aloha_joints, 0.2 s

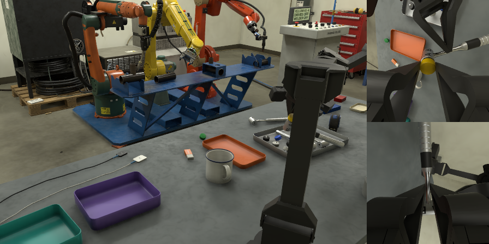R joints 54 25 93 83 56 -35, 240 64 168, -41 85 -34, -37 18 91, 7. L joints 72 3 92 -21 74 168, 253 98 209, 39 -7 -92, -92 -4 -39, 24. Camera -165 997 582, 64 -66 -39, -72 -70 1
[1.262, 0.059, 1.606, -0.372, 1.299, 2.927, 0.36, 0.943, 0.434, 1.615, 1.457, 0.983, -0.618, 0.11]

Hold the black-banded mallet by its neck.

[1.260, 0.058, 1.606, -0.367, 1.294, 2.579, 0.20, 0.946, 0.434, 1.615, 1.458, 0.983, -0.612, 0.00]
